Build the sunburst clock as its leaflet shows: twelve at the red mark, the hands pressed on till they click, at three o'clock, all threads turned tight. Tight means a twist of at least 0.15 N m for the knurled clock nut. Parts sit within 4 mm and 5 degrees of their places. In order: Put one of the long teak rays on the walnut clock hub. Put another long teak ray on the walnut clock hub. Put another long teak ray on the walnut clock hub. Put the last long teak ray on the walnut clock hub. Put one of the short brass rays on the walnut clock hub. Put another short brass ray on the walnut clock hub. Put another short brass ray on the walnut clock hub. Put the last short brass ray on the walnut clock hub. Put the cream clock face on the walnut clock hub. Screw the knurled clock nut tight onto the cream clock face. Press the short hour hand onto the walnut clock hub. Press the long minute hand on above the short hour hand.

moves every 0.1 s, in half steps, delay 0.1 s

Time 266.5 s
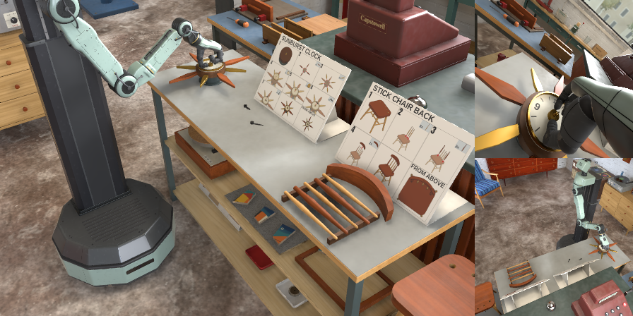C537 R459764776503600502586497551014t522533629i523579631m508552589r487548580e372745710

Rt500499500i501495500
Ri501495500
Rt501504498i501495498r500500499
Rt501514495i502488494m500500497r500500497
Rt502523490i503482489m500500496r500500496
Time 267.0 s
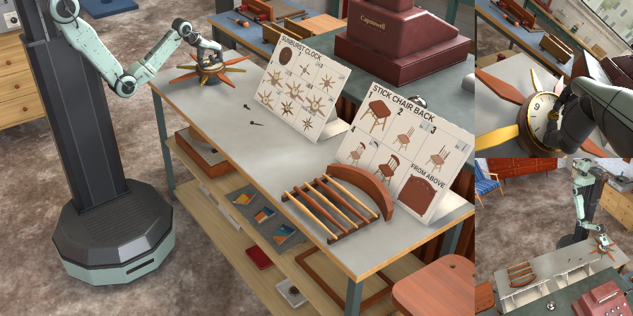C537 R459764776503600502586497550009t523535628i524573630m508552589r487549579e372746710

R500502500500504500500t502522490i504481489
R500502502500514500500t502523489i503479488m500500496r500500497
R498502502500526500500m500500496r500500497
R500502500500532500500m500500496r500500497
R500504498498532500500t505523488m500500496r500501497
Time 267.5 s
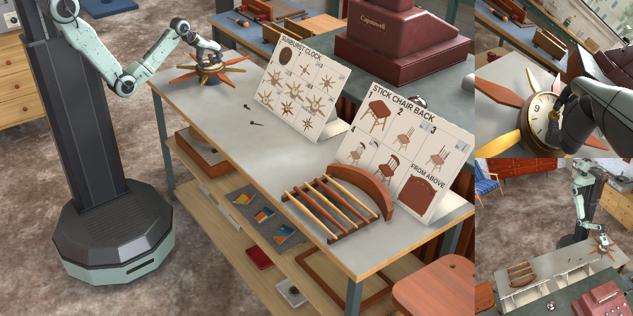C537 R459764776503600502593497535008t519536629i524573631m508553582r487549574e371746711

R500504498498532500500m500500496r500501497
R500504496498534502500
R500504496500534502500t509523488m500501497r500501497
R501504494500536502500
R501504494498536500500
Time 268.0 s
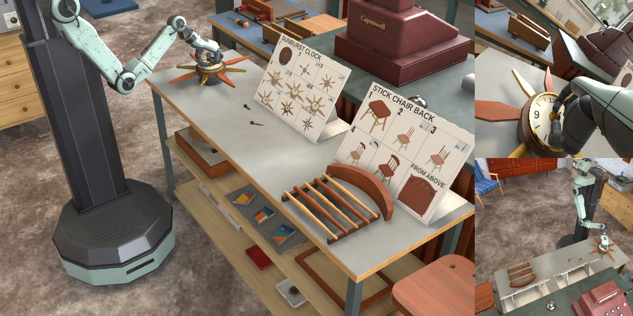C537 R459764777503600501600497507008t514537629i525574631m508553577r487550569e371744716

R501504494498536500500t513523487i503478486m500501499r500501498
R499504494500536502500
R499504494500534502500
R499504494498522500500
Rt514523487
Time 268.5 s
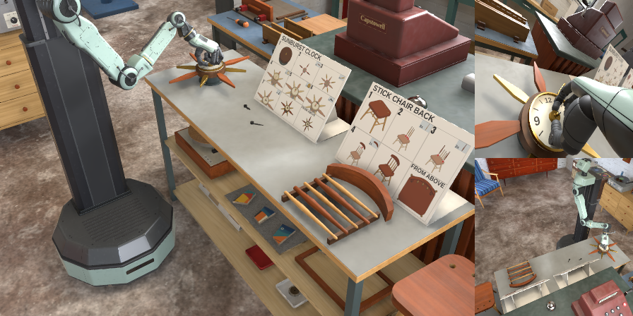C537 R459764776503600500598497483008t514537629i527573631m508554576r486551567e372742720

R501504494
hold
R500500498500500500500t516524487
hold
hold
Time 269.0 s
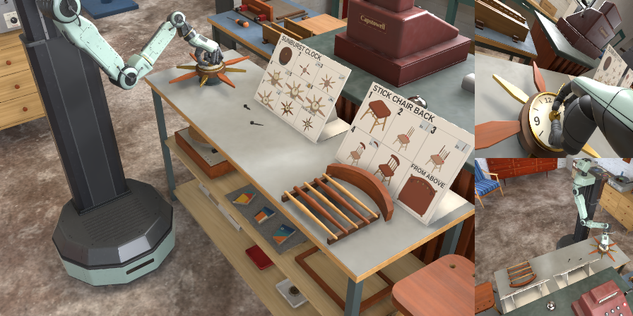C537 R459764776503600500599497484008t515537629i527573631m508554576r486551567e372742720

hold
Rt511520490i501481488
Rt505508497i500492497
R500500500t499500500i499500500
Rt499499500i499501500
Ri500502500
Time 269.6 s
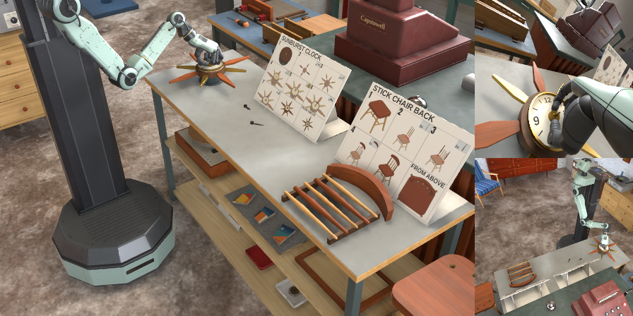C537 R459764776504600500598497483009t515536629i527574632m508554576r486551567e372742720

Rt501498500i500502500
Rt501497500i500503500
Rt503493500i499507500m500499503r500499503
Rt505493500i497506499m500499507r500499506
Rt506496500r500499508
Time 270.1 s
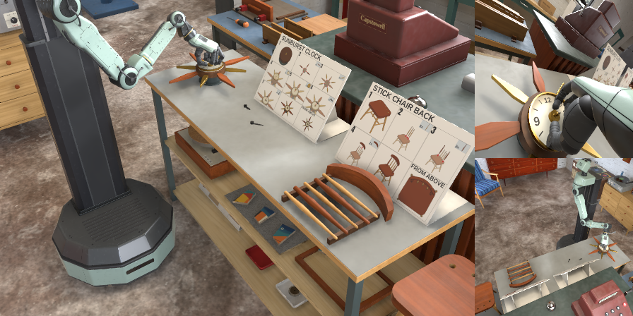C537 R459764776503600500598497482017t517531628i526581631m508553579r487550570e372742720

Rt506497500m500500507r500499507
Rt506498500i499500500m500500506r500499506
Rm500499506r500499504
hold
hold
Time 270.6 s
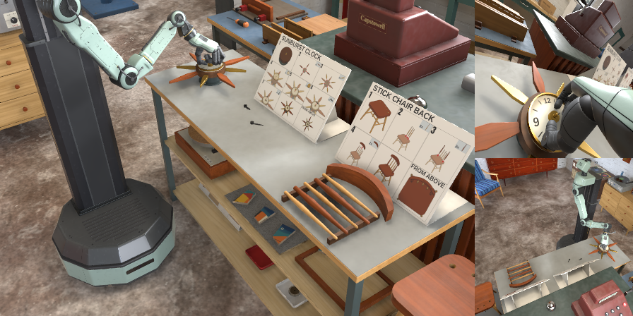C537 R459763776503600500598497482018t524530628i523582631m508553588r487549579e372742720

R499480494500504500500t501498501
R498460480t500499501i500498500r500500501
R498466449498496500500t498504500i500497500
R497484419498488502500t498502499i500498499
R501494401500484502500t499509497i501492497m500500498r500500498
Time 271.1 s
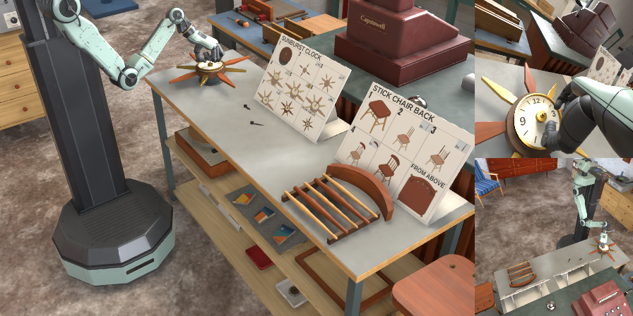C537 R458757768503600499599497483016t523531629i523579631m508552589r487549580e373742719

R510498396500484500500t499502500i500499500m500500501r500499500
R522500398500484500500t500502500i500498500m499500500
R533502403500484500500t499499502i499504502m500500502r500500501
R543502404500484500500t500499501
R551502407500484500500
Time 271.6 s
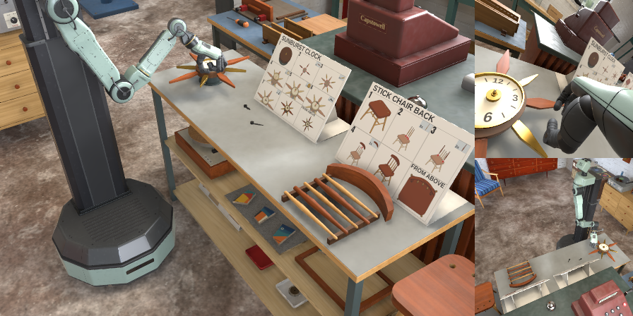C537 R464757741502600501600498499011t522535629i523577630m508552589r487548580e370748703

R556506412498484500500
R560514418498484500500
R563526427500486500500
R568536433500488500500
R571542442500488498500
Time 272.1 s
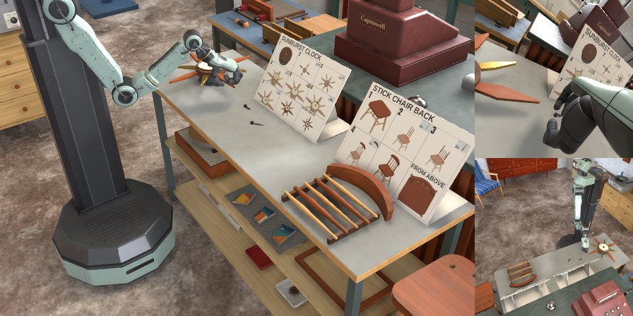C537 R481761719501600501599499514013t522534629i523579631m508552590r487548580e377747694

R572548450500488498500
R561542459500492498500
R546534469500494498500
R528520483498496498500
R513508493
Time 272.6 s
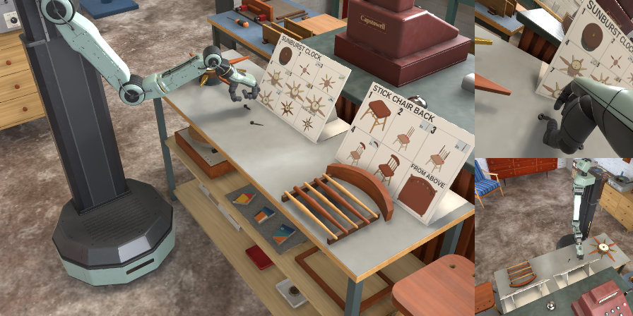C537 R497772707501600501597499523013t522534629i523579631m508552590r487548580e387742689

hold
hold
hold
hold
hold
R497516512
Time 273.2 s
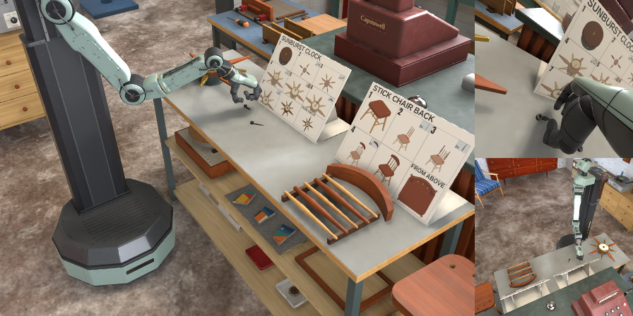C537 R498773706502600500597498523013t522534629i523579631m508552590r487548580e387742688

R493530523
R493534523
R496530516
R497528508
R498524502
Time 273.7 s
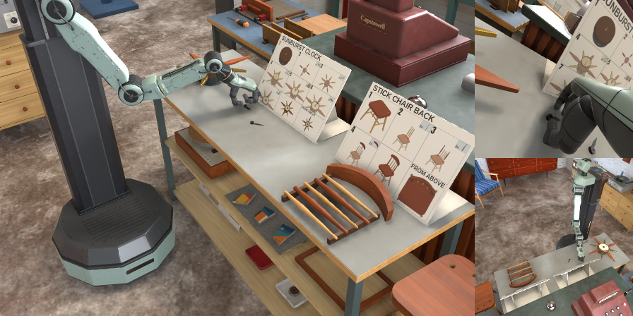C537 R497779711502600500597498523013t522534629i523579631m508552590r487548580e385743690

R500514500
hold
hold
Rt500502500i500498500
Rt500505500i501495500
hold
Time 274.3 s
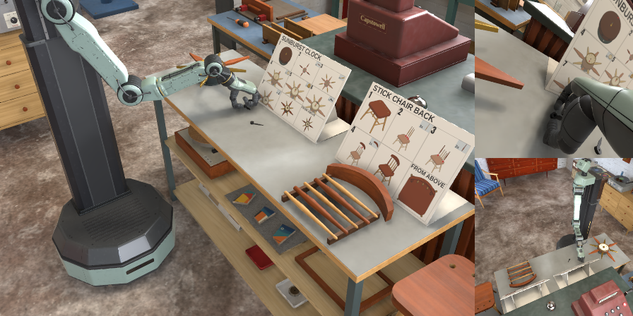C537 R497782711502600500597498523010t522535629i523577630m508552590r487548580e384744690

Ri501495500
Ri500496500
Rt500501500i500496500
Rt500502500i500496501
Rt500502500i501496501
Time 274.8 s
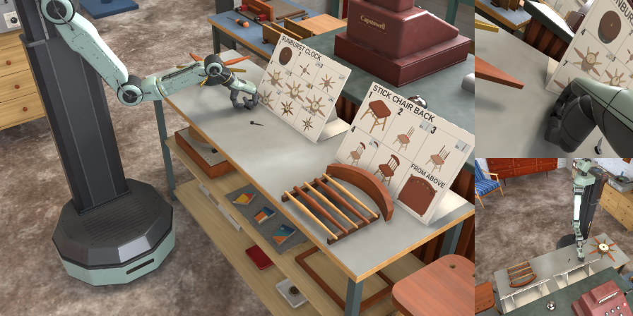C537 R497782711502600500597498523004t522539628i524571630m508552590r487548580e384744690

Rt500499500i500501500
Rt501504498i501497498m500500498r500500498
Rt501510495i501492495m500499496r500500496
Rt502513494i502488494
R500500500m500500496r500500496
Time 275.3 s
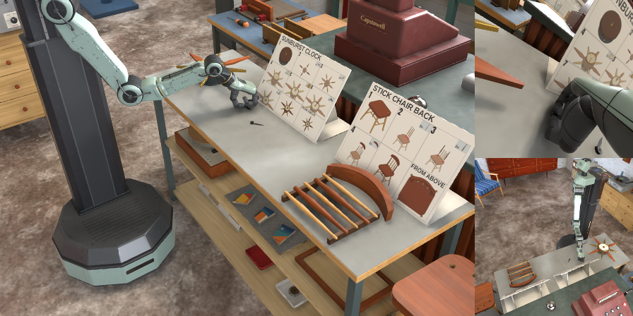C537 R497783711502600500597498523001t523541628i525569629m508552587r487549577e384744690

R500492498t501513494i502488494m500500496r500500497
R500480498m500500496r500500497
R500466500t501513494m500500496r500501497
R500462500i503487493m500500496r500501497
R500474500
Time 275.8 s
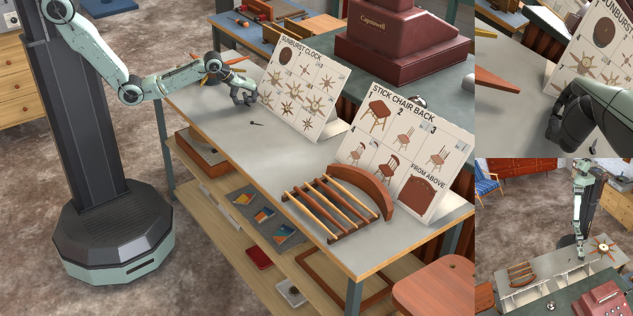C537 R497776711502600500597498523000t522541628i525569630m508552581r487549572e385743690

Rm500500496r500501497
hold
hold
R485466526t502513494m500502499r500501498
R470432553502502500500
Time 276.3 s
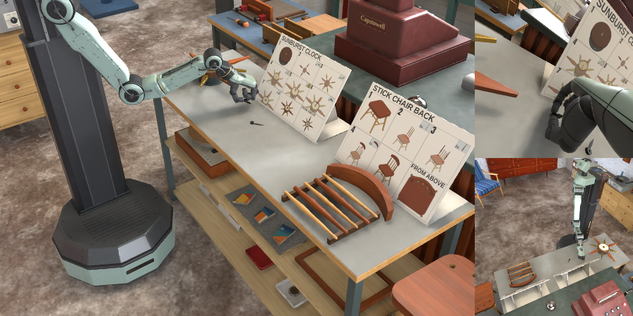C537 R496773713502600500597498523000t522541628i527568630m508552577r487551568e386743691

R462420564500504500500
R460426566500504502500
R460438570
R459450576500504502500
R454466581
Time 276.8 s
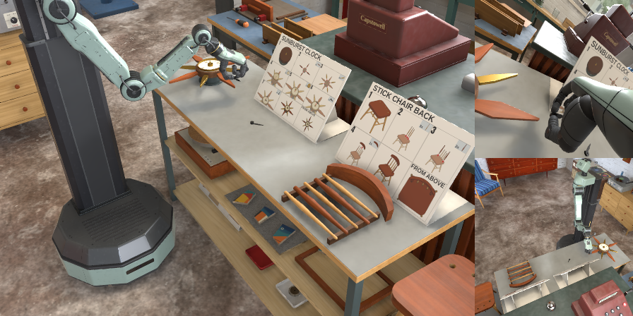C537 R486756729502600501598498520001t523541628i527568630m508554576r487551567e385742697

R450478587500504500500
R447490591502504500500
R447496593502504502500
R447500593500504502500
R447500593500504500500
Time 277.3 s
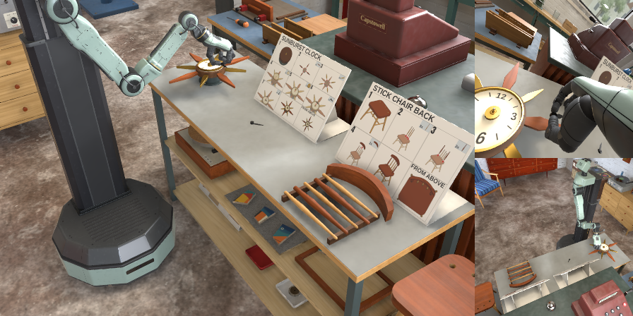C537 R472752754502600501599498516001t523541628i527568630m508554576r487551567e380743707

R447500591502504500500
R450502587
R462512564500502502500
R478522538500502502500
R490518517
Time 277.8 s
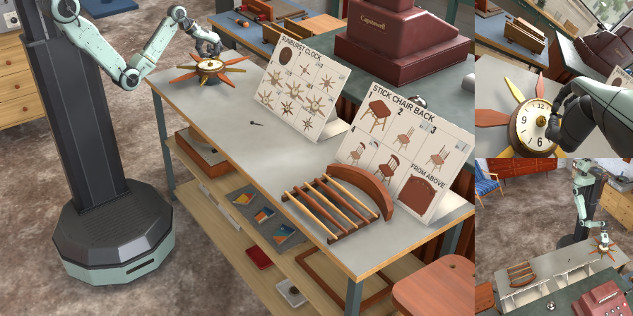C537 R459754775501600501599499512001t523541628i527568630m508554576r487551567e375742717

R498512504t503513494m500500499
hold
hold
hold
hold
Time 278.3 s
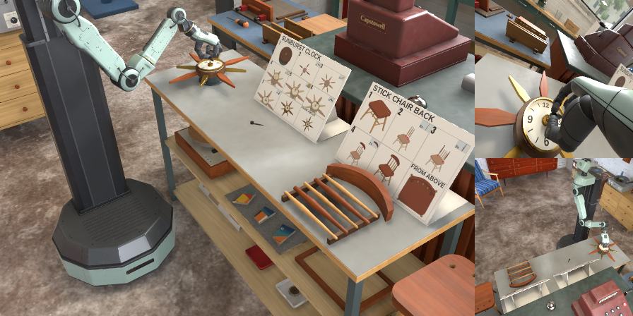C537 R459756776501600501599499513001t524541628i527568630m508554575r487551567e374743717

hold
R498500500500504498500
R498504498496510498500
R500506498496510498500
R500506500
R500508500
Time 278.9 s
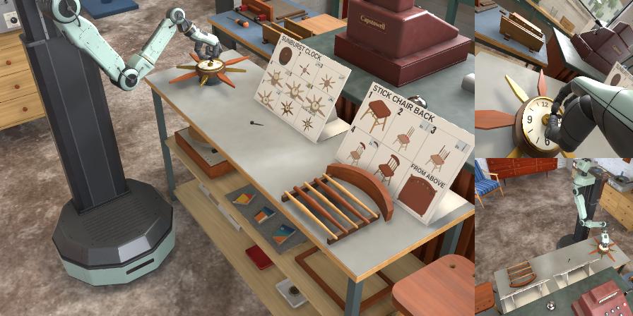C537 R459757776503600499600497507001t524541628i527568630m508554575r487551567e373743718

R500508500
R500508500
R498508500
R500510500
R500510500
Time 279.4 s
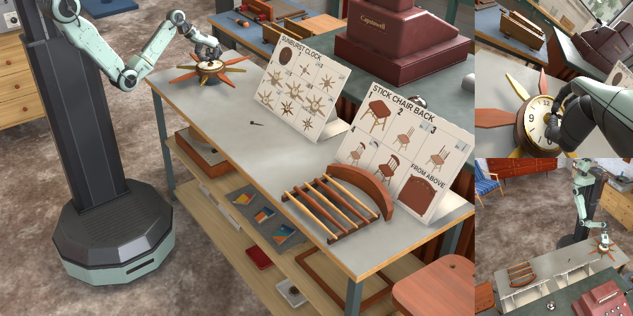C537 R459759776503600499600497507001t524541628i527568630m508554575r487551567e372743717

R498512500
R500500500
hold
hold
hold
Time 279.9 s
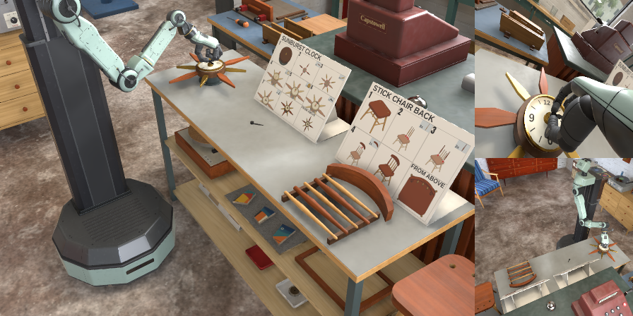C537 R459759776503600499600497507001t524541628i527568630m508554575r487551567e372743717

hold
hold
R502502502498502500500t503513494i500487492
R502504504
hold
R500502502
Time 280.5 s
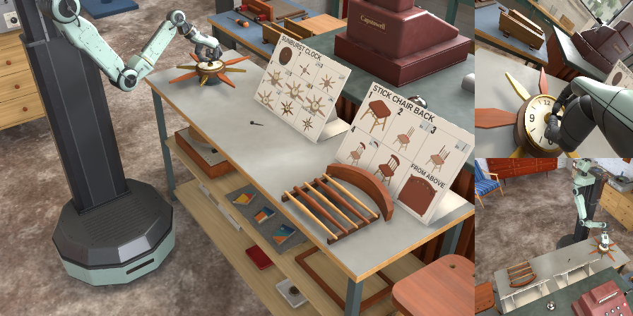C537 R459759776503600498600497506001t524541629i525568630m508554575r487551567e373743718

R498502502i502488493
R496502500
R496500498
R498500498
R500500496
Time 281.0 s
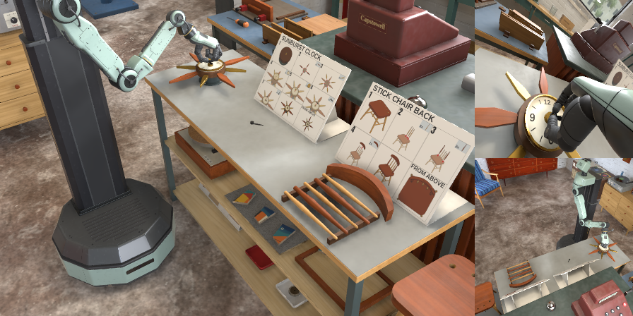C537 R459760776503600499600497506001t524541629i524568630m508554575r487551567e372743717

hold
R502500498
R504500498
R504500500
R504500502
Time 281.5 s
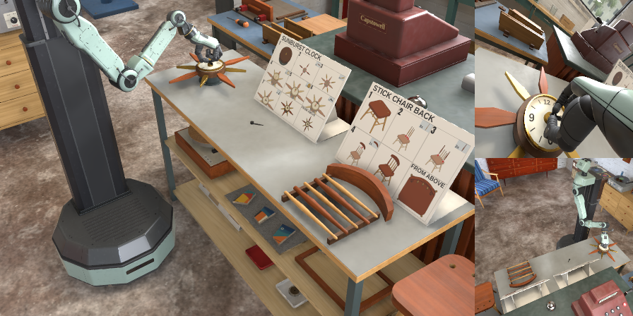C537 R459760775503600498600497506001t525541629i524568630m508554575r487551567e372743717

R502500504
R500500504
hold
R500500500
hold
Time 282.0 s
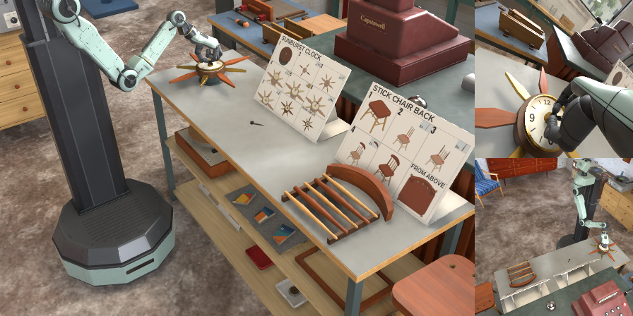C537 R459760776503600498600497506001t525541629i524568630m508554575r487551567e372743717

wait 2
R500502500
R500504500
R500506500
R500508500
hold
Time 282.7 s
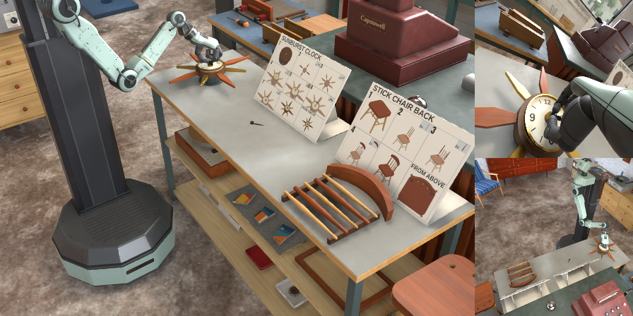C537 R459761776503600499600497506001t525541629i524568630m508554575r487551567e372743717

R500500500t501513494
hold
hold
hold
hold
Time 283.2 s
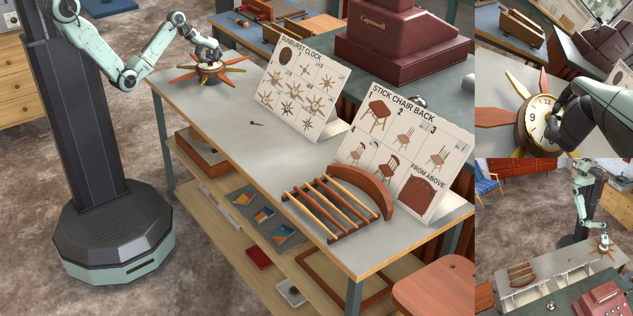C537 R459760776503600498600497506001t525541629i524568630m508554575r487551567e372743717

hold
R502502500500492500500
R502502500500484500500t501519490i504483489
R502502500500482500500t501520489i504481488
R502502500500482498500t501522488i504480487
R500502500500484498500
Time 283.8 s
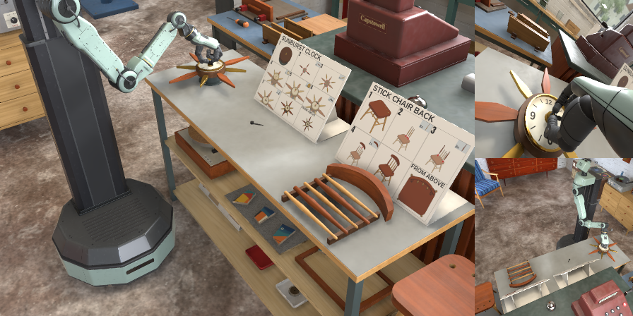C537 R459761776503600499598497517001t524541629i525568630m508554575r487551567e372744715

R500502500500490500500i504480487
R502502500500494502500
hold
R500506500
R500510500
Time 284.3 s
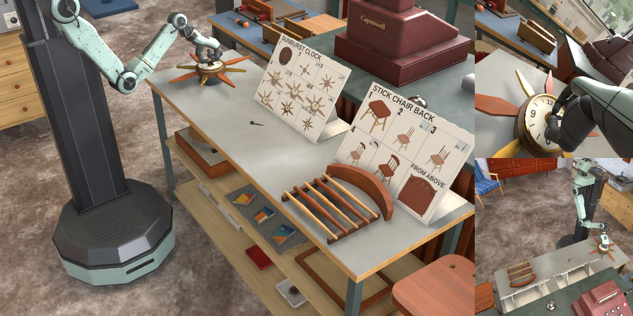C537 R459761776503600499597498524001t524541629i525568630m508554575r487551567e372744714

R500512498
R500512498500500500500
hold
hold
hold
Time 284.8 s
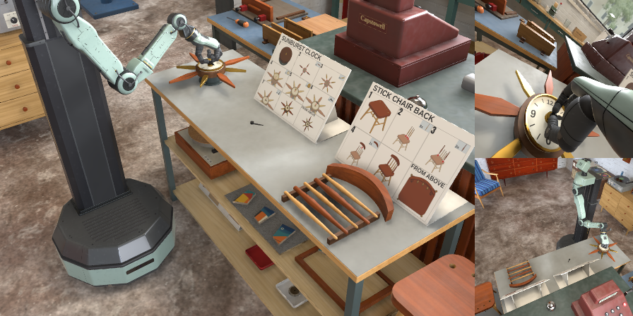C537 R459761776504600500597497524001t524541629i525568630m508554575r487551567e372744714

R500506500
R500502500
R500502498500508500500
R500502498500516500500
R500502500500512500500
R500502500500506500500
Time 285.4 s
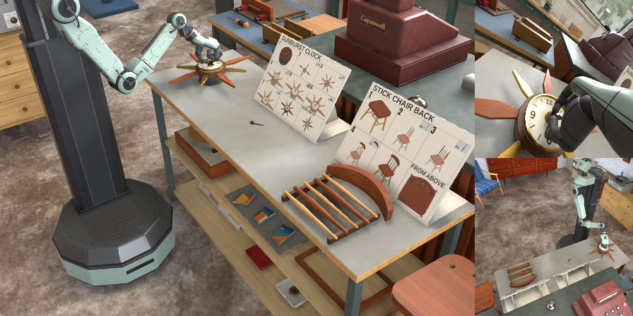C537 R459760776503600499599497517001t523541629i525568630m508554575r487551567e372744715

R500506500
R500510500
R500512500
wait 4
R500514500
R500518500
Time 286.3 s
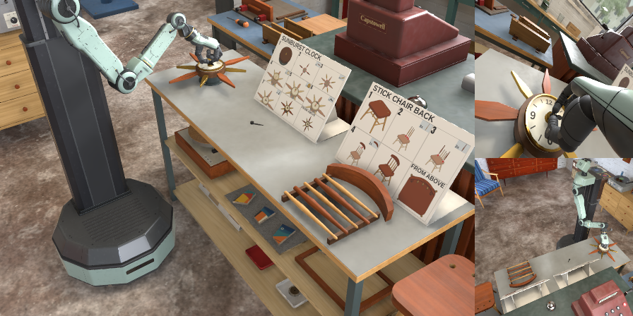C537 R459761776504600500599496516001t523541629i525568630m508554575r487551567e372744715

R500522500
R500524500498500502500
R500528500
R500528500
R500526500
R500522500
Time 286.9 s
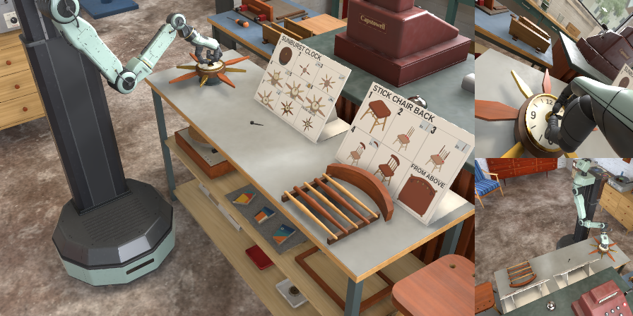C537 R459761776504600500599496516001t523541628i525568630m508554575r487551567e371744715

R500514500
R500506498
R500504498
hold
hold
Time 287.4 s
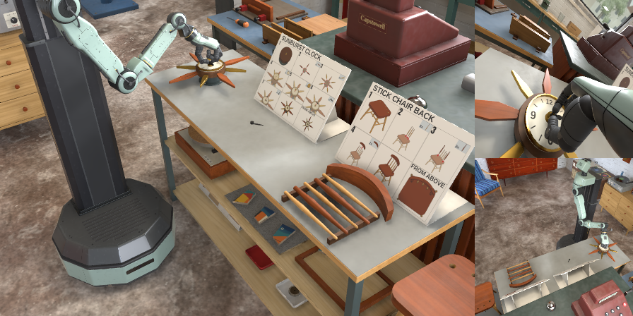C537 R459761776503600499599497516001t523541629i525568630m508554575r487551567e372744715

R500500500
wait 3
Rt501514493i502487493
Rt500502499i500497499
Rt500499500i500501500
hold
Rt500499500i500501500
Rt500499500i500501500
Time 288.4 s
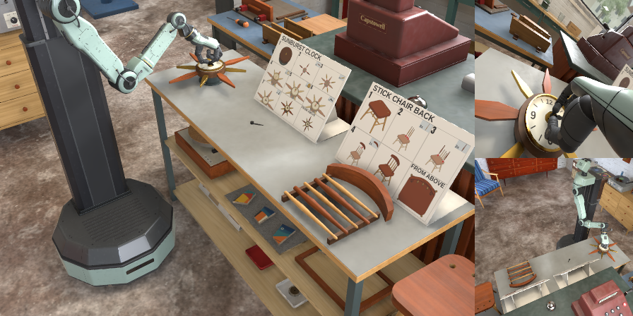C537 R459761776503600499599497516004t523539629i524570631m508554575r487551567e372744715

Rt501496500i500504500
Rt500491501i499510499m500499506r500498505
Rt500492500m500498509r500499506
Rt499497500i499505500m500498509r500499506
Rt499502499m499500507r500499507
Rm499501505r500499506
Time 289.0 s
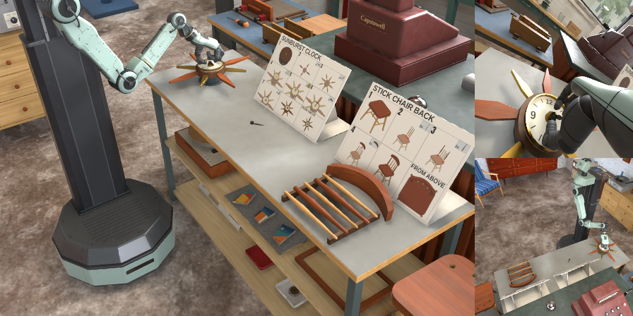C537 R459761776503600499599497516015t523532629i523579630m508552585r487550573e372744715

Rm500501504r500499505
hold
hold
R501478494
R500462486500498500500
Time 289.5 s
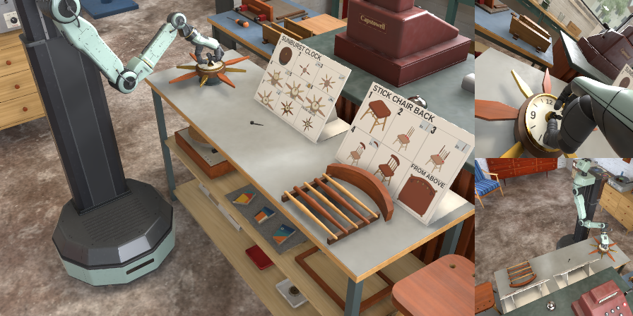C537 R459761776503600499599497516013t522534628i523579630m508553589r487548579e372744715

R501472458500494500500
R502494428500490500500
R504508410500488502500
R505516402500488502500
R509518400500488500500
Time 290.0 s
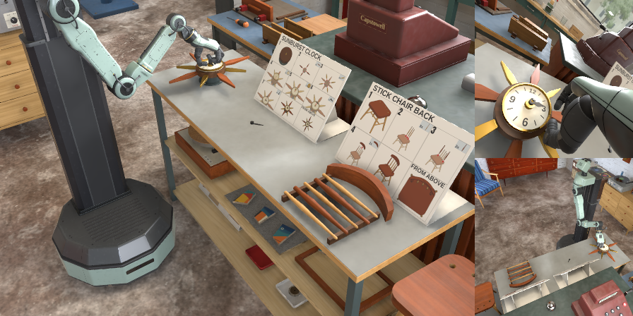C537 R460757759503600499597497524013t522534628i523579630m508553589r487548579e371746708

R515518403500486500500
R523516406500486502500
R529516405500488502500
R535518407500488500500
R539518408500488500500
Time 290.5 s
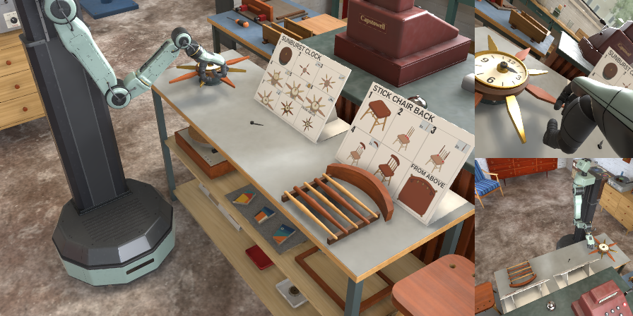C537 R466761732502600500593498536013t522534628i523579630m508553589r487548579e368749695

R541516408500488500500
R543516410500486500500
R544516410500486500500
R548516413498488500500
R552516417498488500500
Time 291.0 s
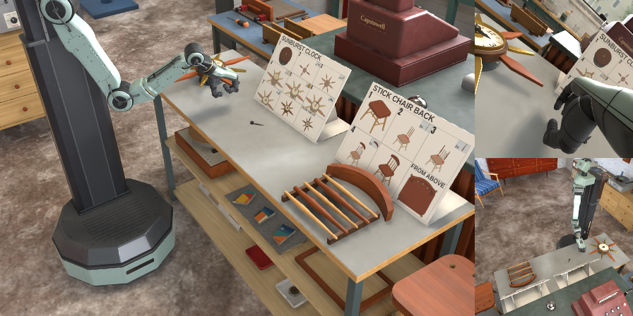C537 R480767705502600501587498549013t522534628i523579630m508553589r487548579e377747685

R556516420500488500500
R561514422500488500500
R565514425500488500500
R567514427500490498500
R566512431500490498500
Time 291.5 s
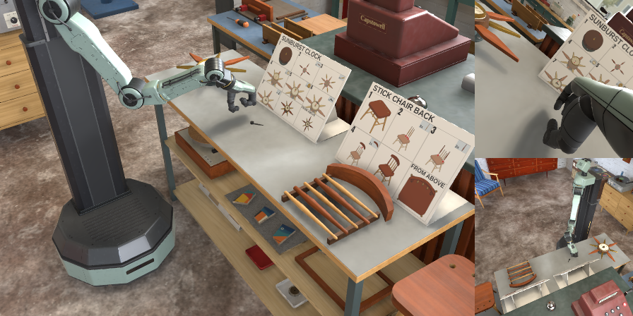C537 R495771686501600501581498558013t522534628i523579630m508553589r487548579e390740677

R555510446498492500500
R539506460498494500500
R523504478
R511500491
R502500496
